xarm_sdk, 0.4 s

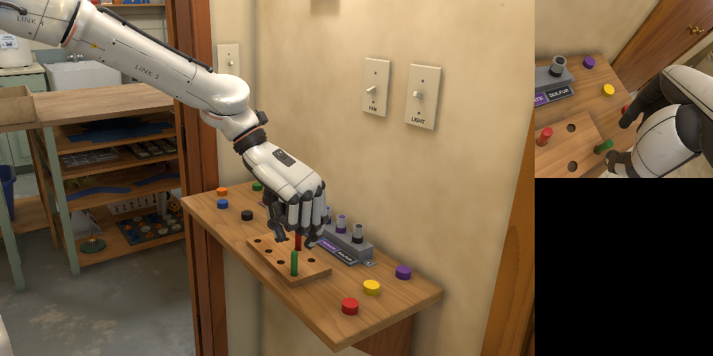R 672 -224 104, 0 -1 -100, 40 -92 1, 22, tips 21 36 177, 22 97 178, 9 62 105, -14 57 94, -30 55 84. Camera 160 -786 528, 58 73 -37, 78 -62 -1
arm.set_servo_cartesian([672.3, -223.6, 103.5, 179.6, 0.2, 23.7])
arm.set_gripper_position(138)
arm.move_thumb(21.2, 36.1, 176.5)
arm.move_index(21.7, 97.3, 178.1)
arm.move_middle(9.0, 61.8, 105.1)
arm.move_ring(-14.1, 57.2, 93.7)
arm.move_little(-30.1, 55.1, 84.5)

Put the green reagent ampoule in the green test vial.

arm.set_servo_cartesian([672.5, -223.3, 98.0, 179.9, 0.4, 23.6])
arm.set_gripper_position(136)
arm.move_thumb(21.2, 35.9, 176.6)
arm.move_index(20.8, 97.1, 177.8)
arm.move_middle(8.8, 61.9, 105.4)
arm.move_ring(-14.1, 57.3, 93.3)
arm.move_little(-29.7, 55.0, 84.3)
